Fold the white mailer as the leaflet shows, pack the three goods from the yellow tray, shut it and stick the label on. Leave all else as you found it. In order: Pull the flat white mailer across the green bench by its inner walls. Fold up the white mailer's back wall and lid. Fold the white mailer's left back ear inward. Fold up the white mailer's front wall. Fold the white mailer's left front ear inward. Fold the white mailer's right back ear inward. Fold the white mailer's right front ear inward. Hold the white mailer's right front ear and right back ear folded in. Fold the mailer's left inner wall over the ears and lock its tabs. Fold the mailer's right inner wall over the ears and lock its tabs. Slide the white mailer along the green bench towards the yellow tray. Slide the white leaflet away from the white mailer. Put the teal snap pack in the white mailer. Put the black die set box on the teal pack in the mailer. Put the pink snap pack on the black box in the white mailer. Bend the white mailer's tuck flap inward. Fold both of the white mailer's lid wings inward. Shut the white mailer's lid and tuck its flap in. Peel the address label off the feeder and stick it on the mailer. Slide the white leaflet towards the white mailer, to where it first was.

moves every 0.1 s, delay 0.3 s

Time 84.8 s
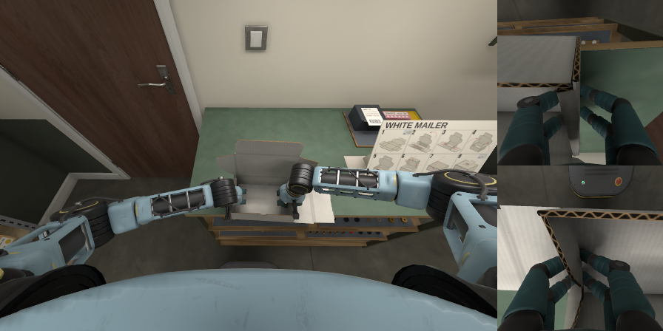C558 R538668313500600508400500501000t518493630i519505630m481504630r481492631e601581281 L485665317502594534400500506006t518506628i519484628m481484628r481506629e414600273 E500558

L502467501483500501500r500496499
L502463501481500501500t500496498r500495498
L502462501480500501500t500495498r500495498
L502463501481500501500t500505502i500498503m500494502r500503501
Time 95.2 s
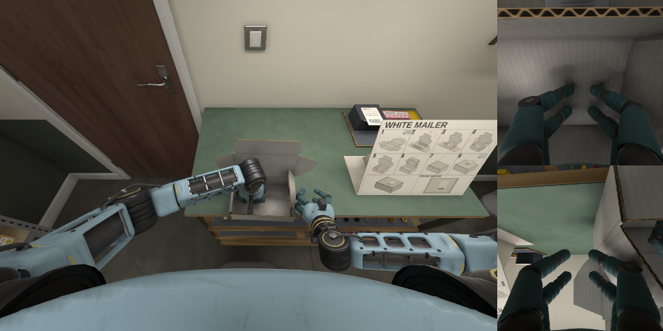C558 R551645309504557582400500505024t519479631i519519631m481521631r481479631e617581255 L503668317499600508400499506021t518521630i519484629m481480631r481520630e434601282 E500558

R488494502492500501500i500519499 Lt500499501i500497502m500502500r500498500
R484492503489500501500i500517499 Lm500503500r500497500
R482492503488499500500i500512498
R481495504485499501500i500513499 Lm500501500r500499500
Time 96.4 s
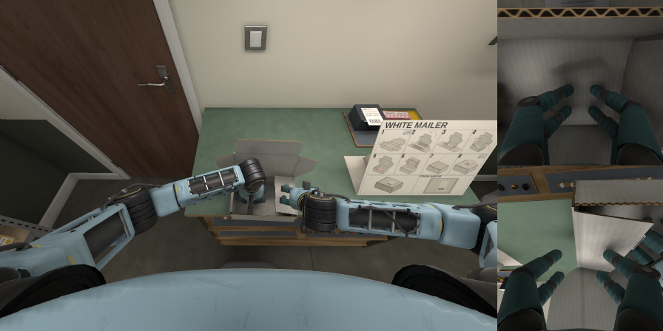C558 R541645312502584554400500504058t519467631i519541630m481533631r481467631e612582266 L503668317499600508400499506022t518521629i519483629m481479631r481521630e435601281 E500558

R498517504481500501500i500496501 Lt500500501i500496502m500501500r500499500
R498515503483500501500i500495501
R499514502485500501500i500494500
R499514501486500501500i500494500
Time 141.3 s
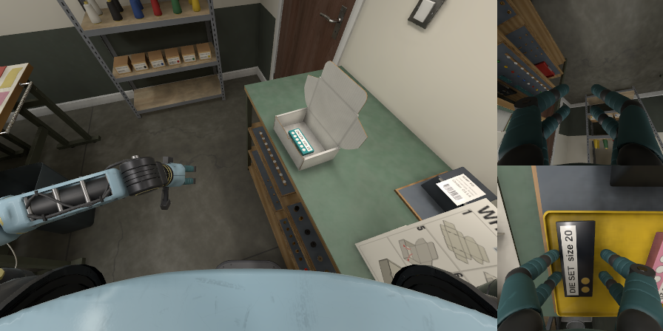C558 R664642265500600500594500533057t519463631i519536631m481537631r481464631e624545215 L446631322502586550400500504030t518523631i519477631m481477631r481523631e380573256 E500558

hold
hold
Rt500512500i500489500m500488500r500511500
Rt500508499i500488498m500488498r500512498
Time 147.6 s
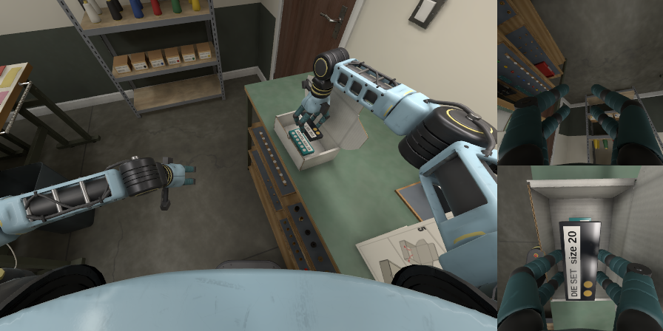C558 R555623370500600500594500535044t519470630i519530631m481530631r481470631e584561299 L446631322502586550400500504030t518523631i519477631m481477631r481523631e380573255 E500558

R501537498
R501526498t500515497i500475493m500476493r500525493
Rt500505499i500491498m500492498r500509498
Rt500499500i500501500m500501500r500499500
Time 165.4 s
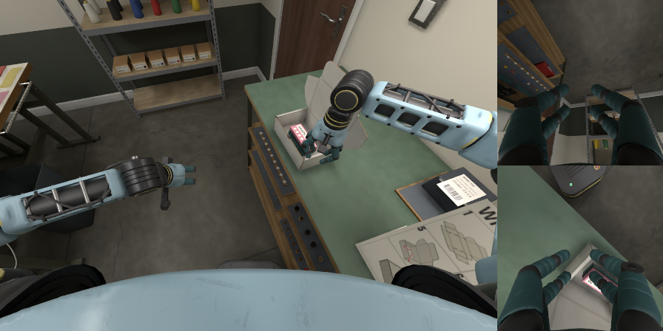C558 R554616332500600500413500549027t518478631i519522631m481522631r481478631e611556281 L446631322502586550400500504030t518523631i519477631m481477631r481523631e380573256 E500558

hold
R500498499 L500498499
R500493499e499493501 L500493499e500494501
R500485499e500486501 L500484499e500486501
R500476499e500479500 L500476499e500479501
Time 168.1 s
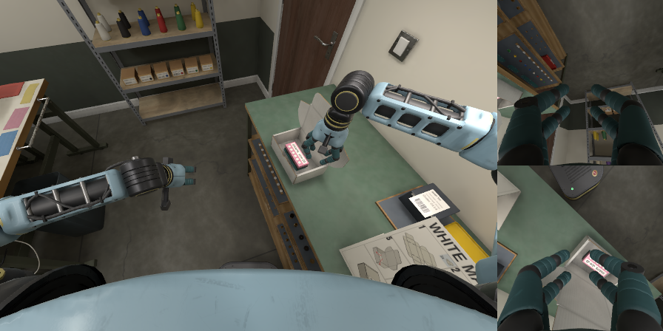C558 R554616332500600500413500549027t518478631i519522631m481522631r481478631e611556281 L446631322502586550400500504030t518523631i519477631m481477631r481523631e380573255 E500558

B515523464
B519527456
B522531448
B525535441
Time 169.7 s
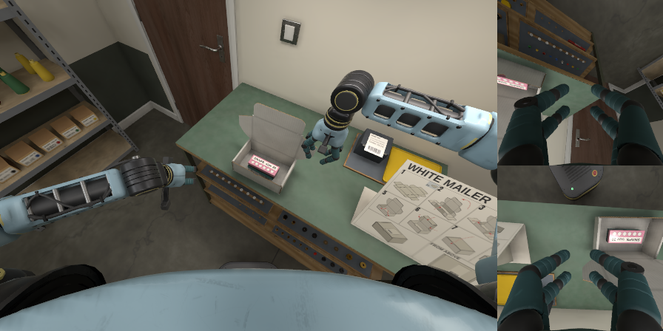C558 R554616332500600500413500549027t518478631i519522631m481522631r481478631e612556281 L446631322502586550400500504030t518523631i519477631m481477631r481523631e380573256 E500558

B532543427
B529541432
B527538438
B524534444
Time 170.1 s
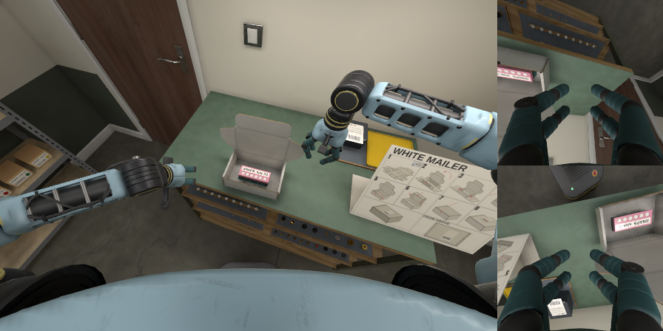C558 R554616332500600500413500549027t518478631i519522631m481522631r481478631e613556282 L446631322502586550400500504030t518523631i519477631m481477631r481523631e382573251 E500558

B521530450
B518525457
B515521466
B511516474
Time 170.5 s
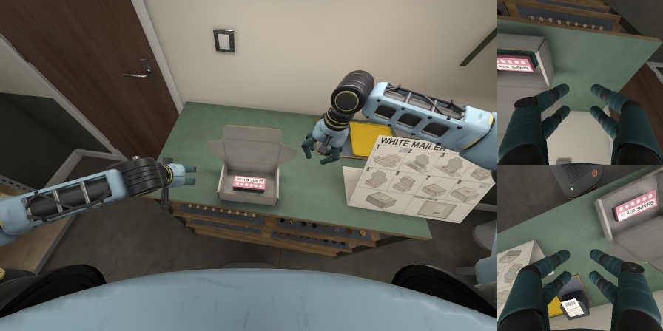C558 R554616332500600500413500549027t518478631i519522631m481522631r481478631e613556281 L447631322502586550400500504030t518523631i519477631m481477631r481523631e382573252 E500558

B507511482
B503505491
hold
hold
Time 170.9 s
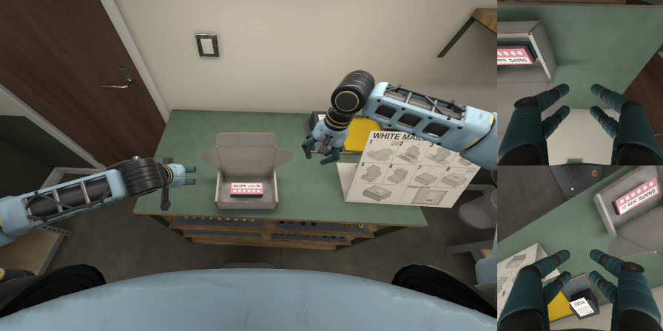C558 R554616331500600500413500549027t518478631i519522631m481522631r481478631e612556280 L447631321502586550400500504030t518523631i519477631m481477631r481523631e381573253 E500558

hold
hold
hold
hold
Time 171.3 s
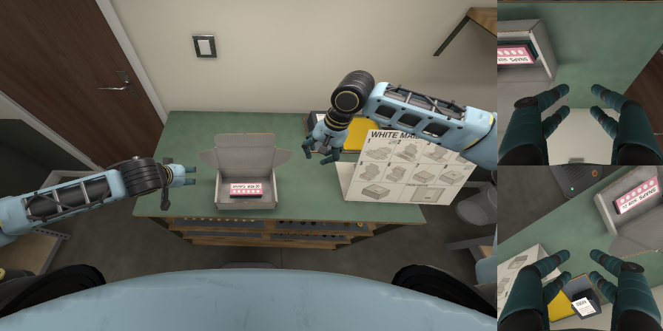C558 R554616332500600500413500549027t518478631i519522631m481522631r481478631e611556281 L446631322502586551400500504030t518523631i519477631m481477631r481523631e380573256 E500558

hold
hold
hold
hold
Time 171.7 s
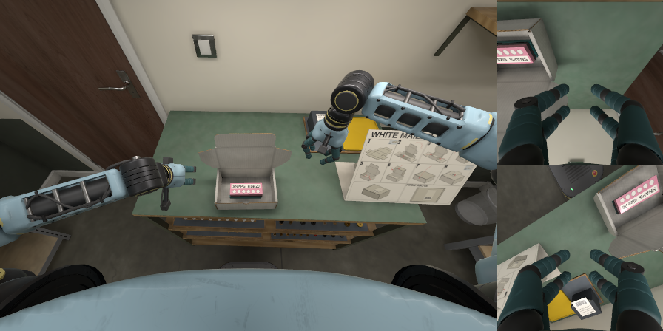C558 R554616332500600500413500549027t518478631i519522631m481522631r481478631e611556281 L446631322502586550400500504030t518523631i519477631m481477631r481523631e380573255 E500558

hold
R499500500501497501500 L501497500500502501500t500499500m500501500
R497503502506484504500 L509484503497512503500t500498499i500503499m500504499r500496499
R495506506512469507500 L519469507493524507500t500494499i500509498m500509498r500491498
R493508509516458510500 L527458511491533509500t500498500i500503500m500503500r500497500
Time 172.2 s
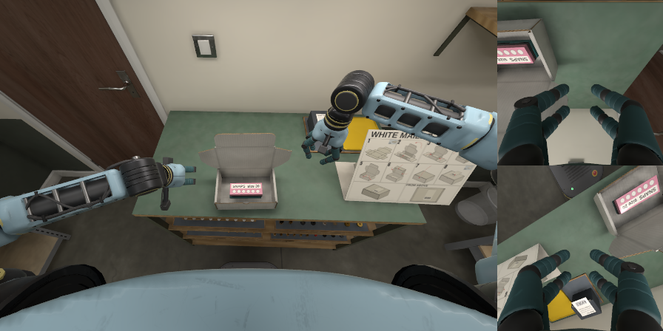C558 R554616332500600500413500549027t518478631i519522631m481522631r481478631e611556281 L446631322502586550400500504030t518523631i519477631m481477631r481523631e380573255 E500558

R493509510519452511500 L531453513490537510500t500495499i500507498m500507498r500494498
R492510511520450511500 L532451513489539511500t500503501i500496501m500496501r500504501
R492510511520449511500 L532452513489539511500
R492510512520450512500 L534457515489539511500
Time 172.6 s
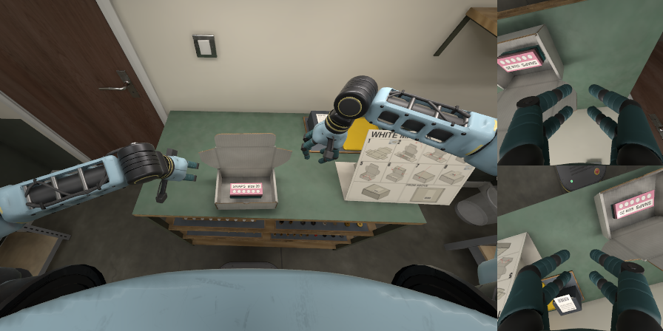C558 R553618334493599508403491524027t518478631i519522631m481522631r481478631e614557278 L451624324506589545403495524021t518519630i519482630m481482630r481518630e382572260 E500558

R492510512520450512500e505506490 L537464518490538510500i500497501
R492510513520450512500e501507496 L541474521490538510500
R492510513520450512500 L545482524490537510500
R492510513520450512500 L547489527491536510500
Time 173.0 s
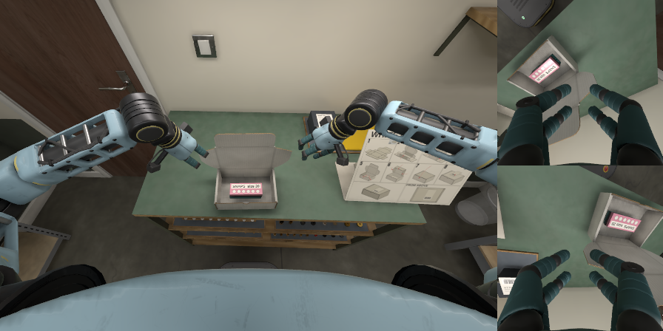C558 R549621338472594519408479465027t518478631i519522631m481522631r481478631e617560272 L461609328511595529423490563026t518521631i519479630m481479631r481521630e390572275 E500558

R491509514520450512500 L549493529491536510500
R491510514520450512500 L550496530491536510500
R490509513519452512500 L547497528492534509500
R492506508514465509500 L534498520495524507500
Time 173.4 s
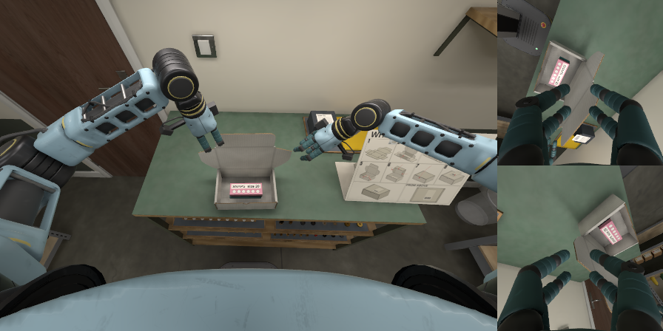C558 R546625342449585515445482418027t518478631i519522631m481522631r481478631e617563272 L475602336509599513457492590028t518522631i519478631m481479631r481522631e406569292 E500558

R495503503
R497500499504493502500 L505499502
hold
L498499498501500499500
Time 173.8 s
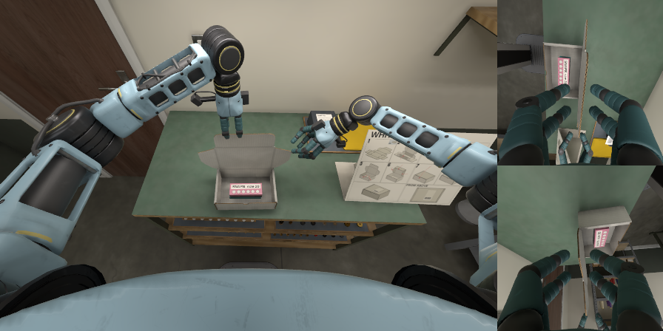C558 R543628346435576502491495401027t518478631i519522631m481522631r481478631e610569277 L489601344502600501491500600028t518522631i519478631m481478631r481522631e428563301 E500558

hold
hold
hold
hold
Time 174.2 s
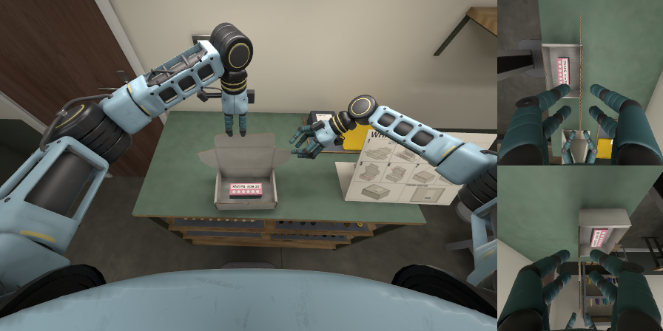C558 R542628346433574498502500400027t518478631i519522631m481522631r481478631e609570278 L491601345499600500498500600028t518522631i519478631m481478631r481522631e430562302 E500558

R498499499
hold
hold
hold
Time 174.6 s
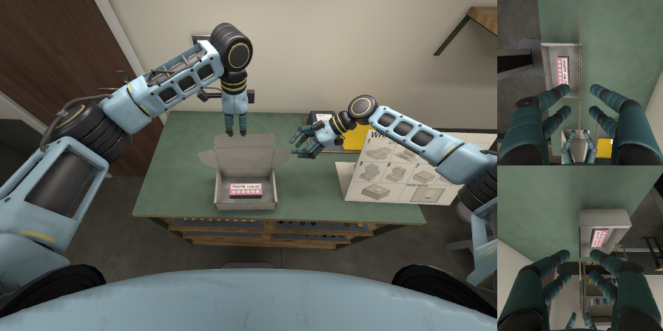C558 R542628346433574499502500400027t518478631i519522631m481522631r481478631e609570278 L492601346500600500498500600028t518522631i519478631m481478631r481522631e430562302 E500558

R494505499 L499511499
R488511499 L499523499
R484515498 L498532498
R483517498501500500500e491506507 L498534498501500500500t500495500i500505500m500504500r500496500
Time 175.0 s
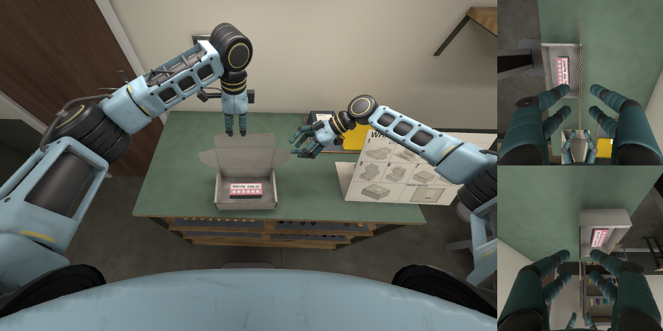C558 R542628347433574499502500400027t518478631i519522631m481522631r481478631e609570278 L492601346500600500498500600028t518522631i519478631m481478631r481522631e430562302 E500558

R482517498 L498525498
R484517498t500506500i500495500m500495500r500504500 L499513498503500500500t500495500m500504500
R488511499 L499505492514500500500t500495500i500505500m500504500r500496500
R493506498t500506500i500495500m500495500r500504500 L499504485526500501500t500495500i500505500m500504500r500496500
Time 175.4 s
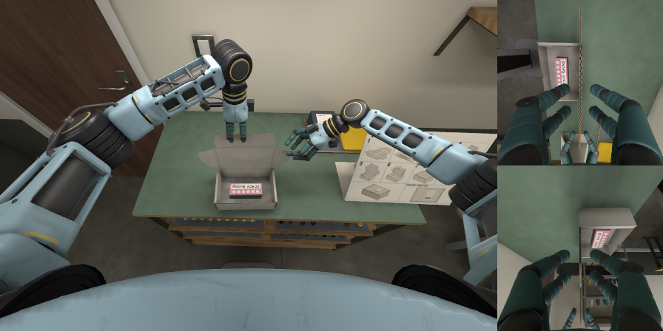C558 R538632347433574498502500400027t518478631i519522631m481522631r481478631e607572280 L492610346500600500498500600026t518521631i519479631m481479631r481521631e430566301 E500558

Rt500506500i500495500m500495500r500504500 L499505479536500501500t500495500m500504500
Rt500506500i500495500m500495500r500504500 L499506476540500500500t500495500i500505500m500504500r500496500
Rt500506500i500495500m500495500r500504500 L500509476541501500500t500495500i500505500m500504500r500496500
Rt500506500i500495500m500499500r500504500 L500513477541501500500t500500499i500505500m500504500
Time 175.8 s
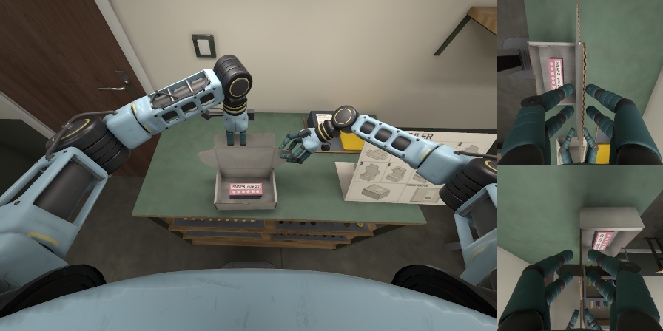C558 R534637346433574499502500400019t518483631i519518631m481518631r481481631e604574281 L491613345499600508498492600015t518515631i519484631m481483631r481517631e426569299 E500558

Rt500506500i500495500m500500499r500504500 L501518478541501500500t500501499i500505500m500504500r500496500
Rt500505499i500495500r500504500 L501521480542500500500i500505500m500504500r500501500
Ri500495500r500504500 L501525483542500500500i500499500m500504500
Rt500501499i500500499r500504500 L501529487541501500500i500499500m500504500
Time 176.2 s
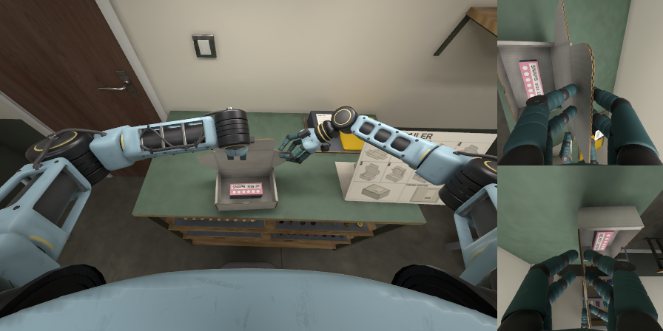C558 R534637346433574499502500400007t518490631i519513631m481514632r481485631e605574281 L491615340498586550499449586005t518510632i519489631m481488631r481513631e417573296 E500558

Ri500500499m500498499r500504500 L500533493540501501500t500494498i500508497m500506497r500489496
Rr500502500 L500533498538501501500t500489495i500518491m500514492r500479491e525527492
Rt500507497i500489496m500489496r500507497 L499527500527501501500t500483493i500524487m500520488r500474488
Rt500512494i500480491m500479492r500515492 L499517502t500488495i500514493m500512494r500480492
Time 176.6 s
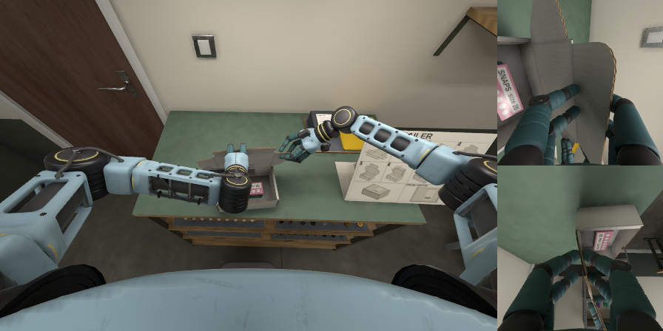C558 R534637347433574499502501400001t518493632i519510632m481518632r481490631e604574282 L491623335497550587499413550006t518513631i519491631m481493631r481516631e418581293 E500558

Rt500517491i500474486m500472487r500520487 L499508503501501501500t500494498i500501500m500499501r500492497
Ri500477488m500474488r500516490 L499501504492500501500t500499499i500492503m500492504r500499499
Rm500477489r500509494 L498495503487500501500t500500499i500489503m500489504r500501499
Rr500508495 L498491501486500500500t500502499i500488503m500488503r500502499
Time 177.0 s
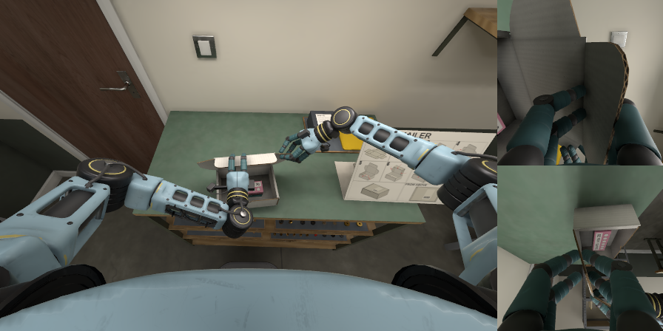C558 R534637347433574499502501400000t518493631i519508631m481518631r481497628e604574283 L492628335498517598499402517000t518515631i519502627m481503626r481516632e424587292 E500558

L498488499486500500500t500506499i500484502m500483502r500505499
R500499498500501500500 L499485498486500500500t500507500i500487502m500486502r500506499
L499485498486500500500t500506500i500490501m500489501
Rm500480490r500511493 L500484498487500500500r500504499
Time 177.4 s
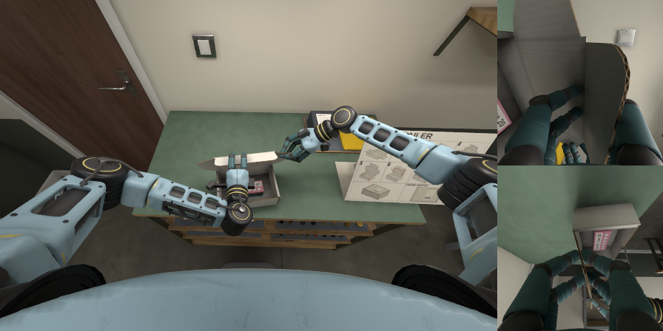C558 R534637347433574499502501400000t518494631i519507631m481515631r481502626e604574282 L492627334498528596499404528009t518518631i519493630m481494629r481520632e422585291 E500558

L500485492491500500500t500498500
L499487485r500499500
L499487480r500496501
L496488478498500500500t500498501r500495501
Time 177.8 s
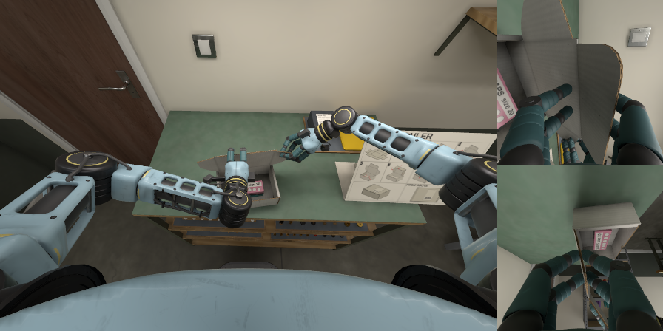C558 R534637347433574500502501400000t518494631i519507631m481513630r481500626e605574281 L492623334499543590499410543028t519525631i519480631m481481631r481526631e419582292 E500558

L480492484491503495500t500499500i500503499m500502500r500498500
L460497491482506489500t500494498i500511496m500510497r500491497
L443500497475509483500t500490497i500517494m500516495r500485495
L436501499472510481500t500493498i500512496m500511496r500489496
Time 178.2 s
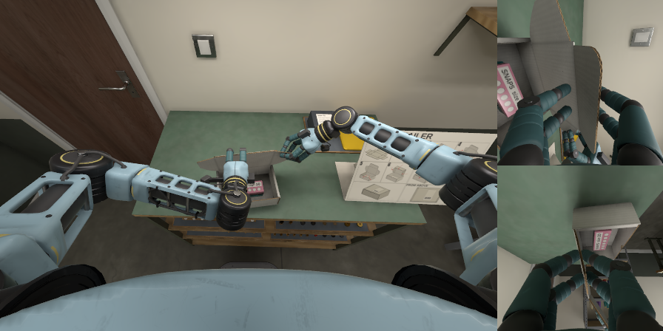C558 R534637347433574499502501400000t518494631i519507631m481514630r481500626e605574281 L492619328499547588499412547027t519522631i519479631m481479631r481525631e418581292 E500558

L438502502470511479500i500505499m500505499r500494498
L443502506469511478500t500499500i500499501m500499501r500498500
L450502512469511477500t500507502i500486504m500487504r500506503
L455501519469510477500t500508502i500485504m500486504r500508503
